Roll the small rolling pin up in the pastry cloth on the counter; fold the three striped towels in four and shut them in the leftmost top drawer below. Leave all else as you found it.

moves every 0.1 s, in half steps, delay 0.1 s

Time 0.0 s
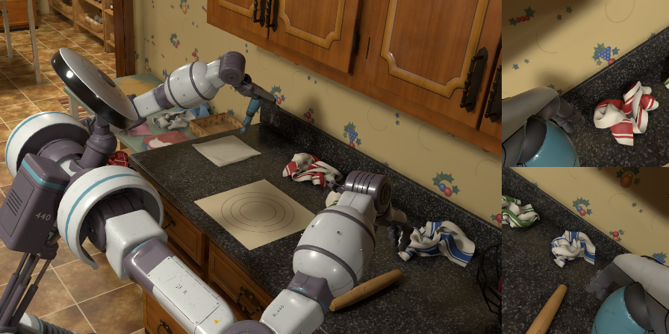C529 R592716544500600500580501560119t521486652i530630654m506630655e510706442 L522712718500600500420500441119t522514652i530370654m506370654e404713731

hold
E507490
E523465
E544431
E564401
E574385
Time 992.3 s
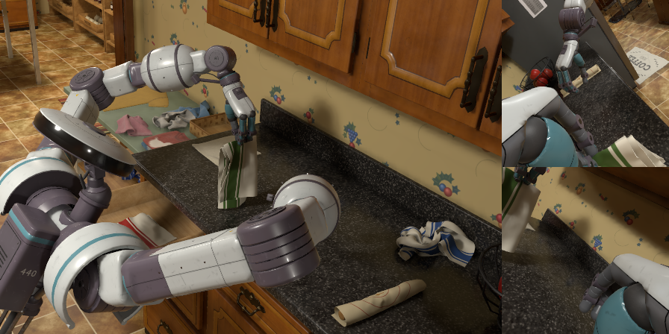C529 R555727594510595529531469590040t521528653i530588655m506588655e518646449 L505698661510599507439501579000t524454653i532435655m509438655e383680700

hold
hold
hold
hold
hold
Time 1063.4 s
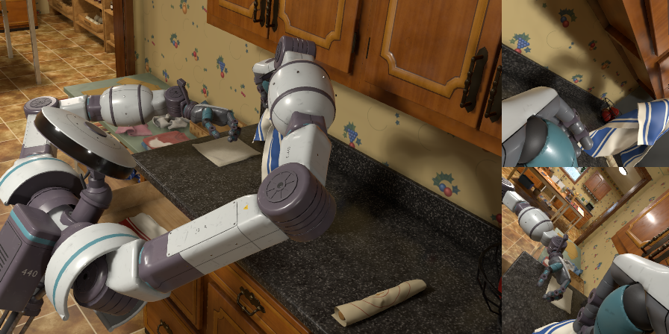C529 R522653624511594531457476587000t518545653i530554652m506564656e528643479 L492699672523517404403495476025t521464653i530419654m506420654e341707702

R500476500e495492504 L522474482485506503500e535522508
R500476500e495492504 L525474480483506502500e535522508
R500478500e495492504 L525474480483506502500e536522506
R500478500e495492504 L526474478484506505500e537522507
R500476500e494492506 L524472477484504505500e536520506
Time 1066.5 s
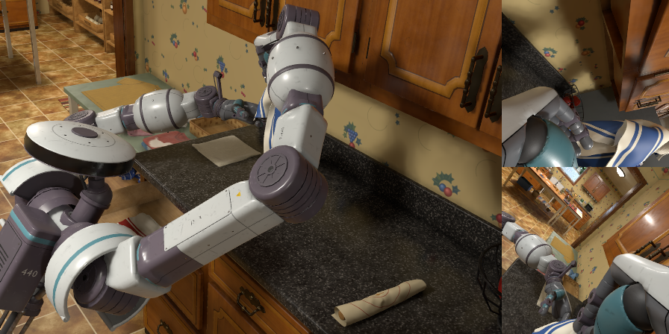C529 R522635624511594531457476587000t518545653i530554652m506564656e524637485 L512675651509477403403476496025t521464653i530419654m506420654e372719705

hold
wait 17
L502498491
L503496482
R500500500 L505494476
L505492474
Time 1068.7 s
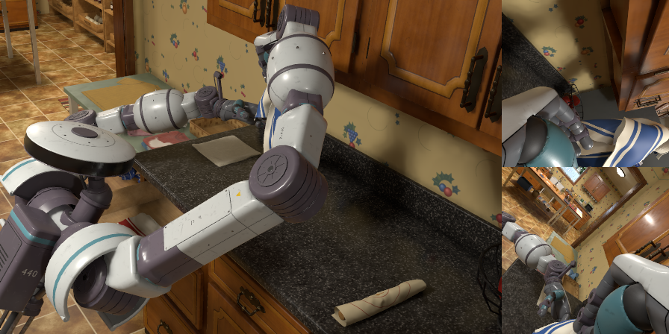C529 R522635625511594531457476587000t518545653i530554652m506564656e524637485 L512674649509477403403476496025t521464653i530419654m506420654e372719705

L505488474
L505486474
L503484475
L503484480
L502480484
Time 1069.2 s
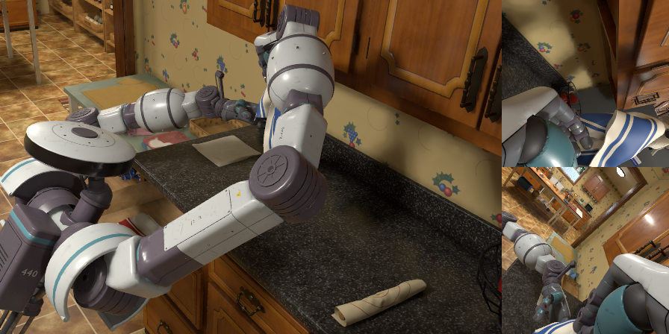C529 R522635625511594531457476587000t518545653i530554652m506564656e524637485 L513671642509477403403476497025t521464653i530419654m506420654e374717705

L501480486
L502480487
L502482491
L501488496
hold
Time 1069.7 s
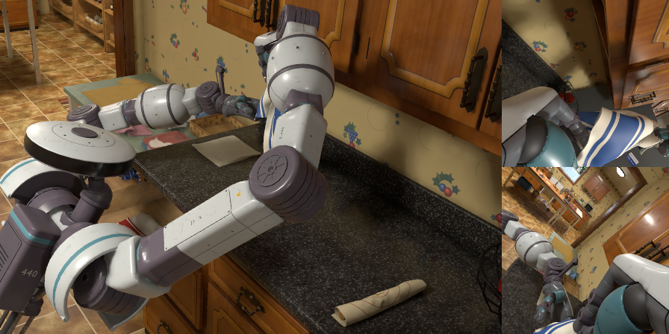C529 R522635625511594531457476587000t518545653i530554652m506564656e524637485 L514666639509477403403476496025t521464653i530419654m506420654e376714705

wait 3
Lt500498500i500503500m500503500
Lt500497500i500504500m500505500
Li500504500m500505500
Lt500497500i500504500m500505500
Lt500497500i500504500m500505500
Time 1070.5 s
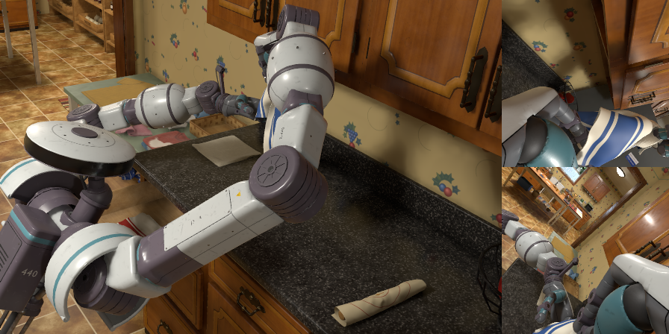C529 R522635625511594531457476587000t518545653i530554652m506564656e524637485 L514666639509477403403476496018t522462653i530423654m506424654e376714705

Li500504500m500505500
Lt500497500i500505500m500505500
Lt500497500i500505500m500505500
Lt500497500i500505500m500505500
Lt500497501i500505500m500505500
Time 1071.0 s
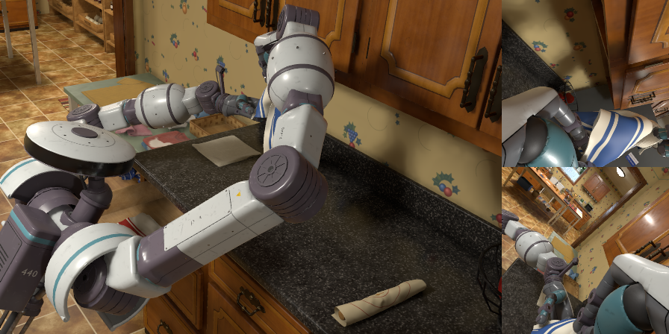C529 R522635625511594531457476587000t518545653i530554652m506564656e524637485 L514666639509477403403476496006t522457653i530430655m506432655e376714705

Lt500497501i500505500m500505500
Lt499496500i500505500m500505500
Lt499494500i500506500
Lt500493499
Lt500492499
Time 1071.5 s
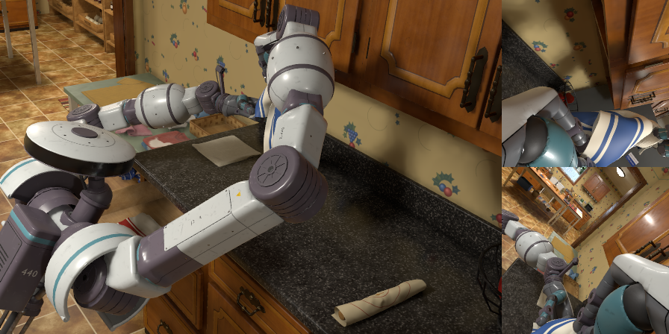C529 R522635625511594531457476587000t518545653i530554652m506564656e524637485 L514666639509477403403476496000t521455654i530435655m506438655e376714705

Lt501485495i499512496m500505497
Lt503473489i498519492m501509495
Lt504463483i498526488m501512493
Lt505463484
hold
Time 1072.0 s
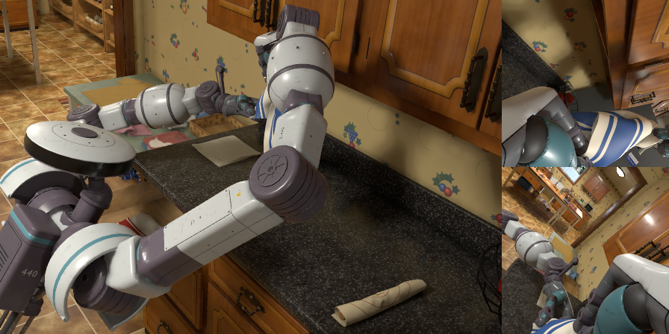C529 R522635625511594531457476587000t518545653i530554652m506564656e524637485 L514666639509477403403476496000t519453654i526435655m506440654e376714705

Lm502509495
hold
hold
hold
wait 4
R500502497502500501500 L498494503506500499500
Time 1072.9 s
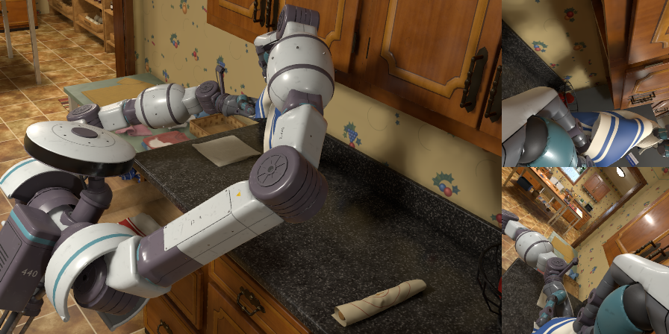C529 R522635625511594531457476587000t518545653i530554652m506564656e524637485 L514666639509477403403476496000t521453654i530436655m506441654e376714705

R498504496503500502500 L497490508511502498500
R498506493503502502500 L496486509517502498500
R496506495503502502500 L497486510517502498500
R496506495502502504500 L496484512517502497500
R496506495504502505500 L495484514518502496500
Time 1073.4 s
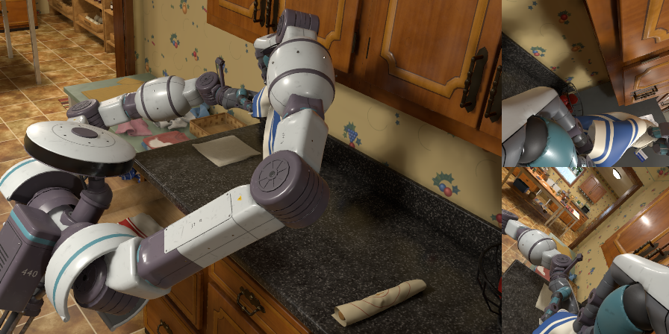C529 R521636623510594533459473587000t518545653i530554652m506564656e525638482 L513664641508487401403478495000t521453654i530436655m506441654e376710705

R496508495 L496484512520502497500
R496508492503502502500 L496484512520502497500
R496508492504502505500 L494482511521502495500
R495508494504504505500 L493480512522502497500
R496508495504504505500 L495478514524504495500e515476496
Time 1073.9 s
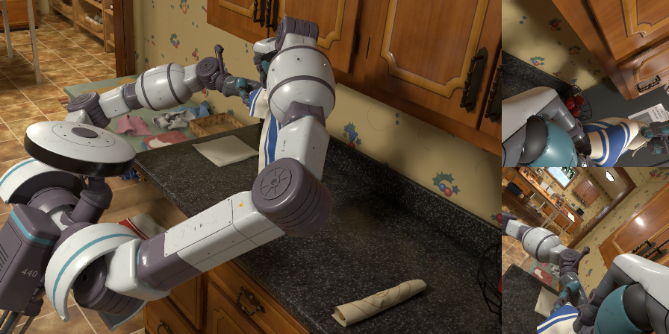C529 R520638622507593536462469587000t518545653i530554652m506564656e525640478 L511660644506504400402483494000t521453654i530436655m506442653e378703705

R495506494505502504500 L496480512524504495500
R496508495504502505500 L497480510525502496500
R496508495504502505500 L496476509525502496500
R495510494504502505500 L494476508525504496500
R495510494505504504500 L496478509526504495500
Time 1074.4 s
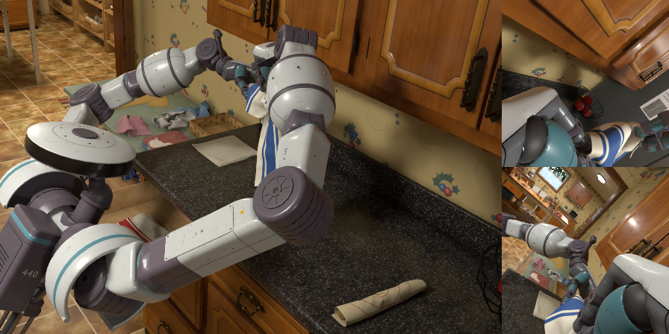C529 R519640621504592539465465587000t518545653i530554652m506564656e526642475 L510656647504525403401488493000t521453654i530436655m506442653e381696704

R496510495505504504500 L497478508526504495500
R498508496505502506500 L498478506526502495500
R498508496505502506500 L498476503528502496500
R500510497505504506500 L499476502528504496500
R498510499504504505500 L498474499528504496500
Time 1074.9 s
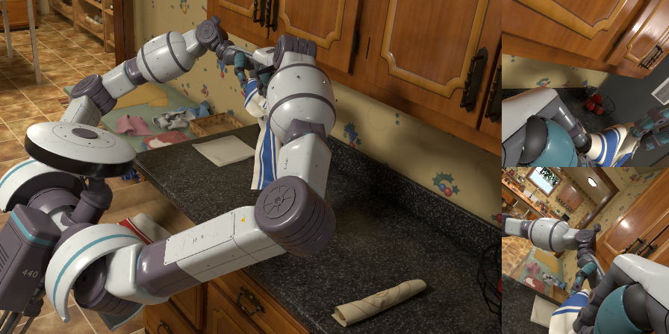C529 R518643620501591542469460586000t518545653i530554652m506564656e527645471 L509651649503545411400493493000t521453654i530436655m506442653e384687702

R498510499505502504500 L498476499528502496500
R498510499506502505500 L498476499529500494500e511464488
R500510500508502506500 L500476497529498494500e513470490
R502510501508502506500 L499476494529498494500e510462487
R500512500506500505500 L501478496528498496500
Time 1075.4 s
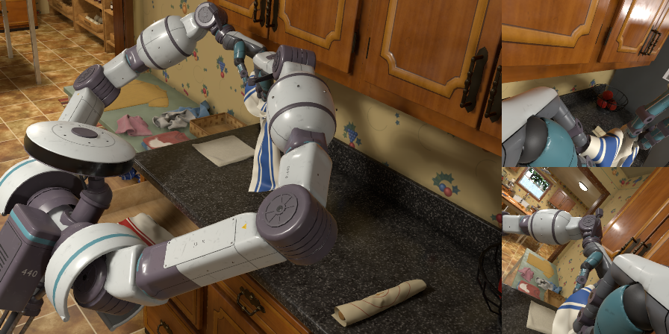C529 R517645620498588547473454585000t518545653i530554652m506564656e528648467 L509645649505567426400500493000t521453654i530436655m506442653e387677699

R499510502506500505500 L499476494528500496500
R498510503506500505500 L499476494526500495500
R496510505508502506500 L499476494528498493500
R496510505508502506500 L500478497528498493500
R496510505506502505500 L499478494528498496500
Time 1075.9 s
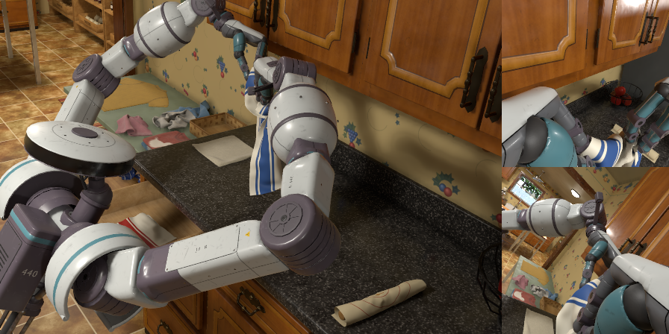C529 R517648621494585553477448582000t518545653i530554652m506564656e529651465 L509640649509583445400506493000t521453654i530436655m506442653e388667695

R496510505506500505500 L499478494527498497500
R496510505506500505500 L500478493526498495500
R496508505506500505500 L502480494526498495500
R495508506506502505500 L500480493525498496500
R495508506506502505500 L499480494524500495500e505476486
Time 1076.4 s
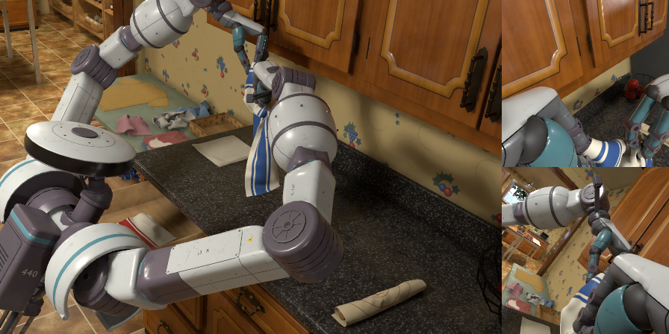C529 R516650622492582557479443579000t518545653i530554652m506564656e530654463 L510636648513592463401511493000t521453654i530436655m506442653e389658691

R495510506506500505500 L499482494524500495500e504480488
R495510506506500502500 L502484494522498497500e502478487
R495510506505500504500 L503484492521498495500
R495506506505502504500 L502484491521500495500
R495506506505502504500 L499484492521500495500
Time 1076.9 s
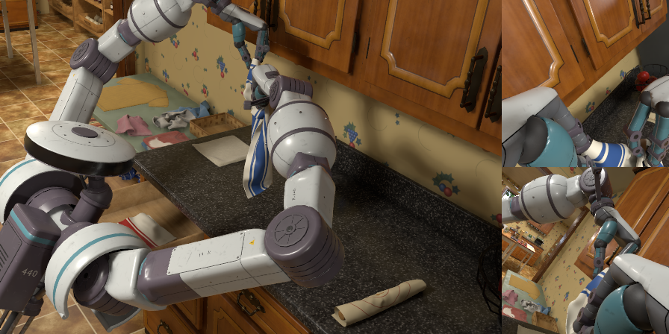C529 R514652624489578561482438576000t518545653i530554652m506564656e531656463 L510631648517597484401516495000t521453654i530436655m506442653e389652687

R494506505505500504500 L499484494520498497500
R496506505505500504500 L501486496517498498500
R498506506505500504500 L502488494517500498500
R496506505505502504500 L502490494517500498500
R496506505 L502490494515498496500
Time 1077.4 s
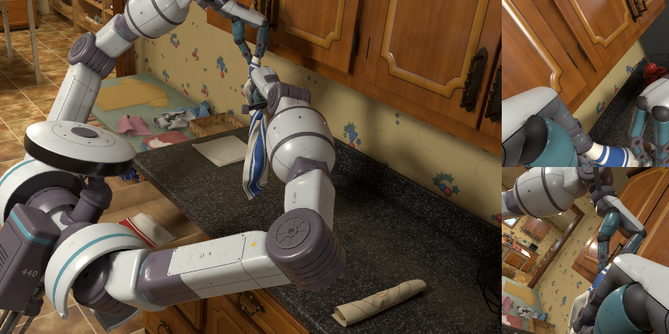C529 R513653626487576564484435574000t518545653i530554652m506564656e532657462 L510628647519598499402519497000t521453654i530436655m506442653e389647684

L501492496
R499502502502500501500 L500496497503500500500
R499502502
hold
hold
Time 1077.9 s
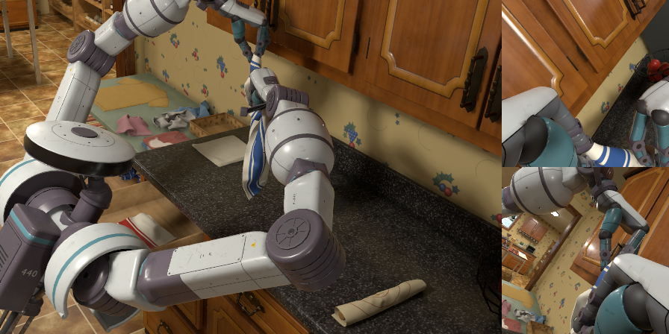C529 R512654627487574566486433573000t518545653i530554652m506564656e532657462 L511627646520598506402521498000t521453654i530436655m506442653e389645682

hold
hold
hold
hold
hold
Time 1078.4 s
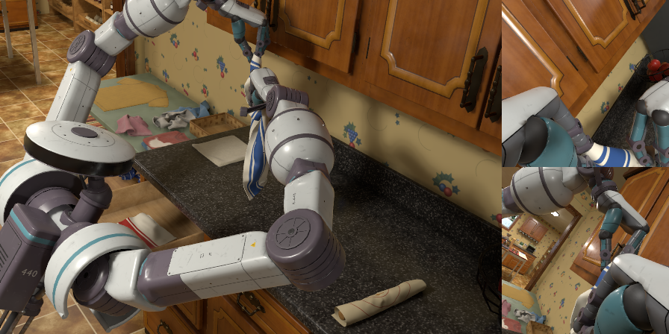C529 R512654627487574566486433573000t518545653i530554652m506564656e532657462 L510627646520598506402521498000t521452654i530436655m506442653e389645682

hold
hold
hold
hold
hold
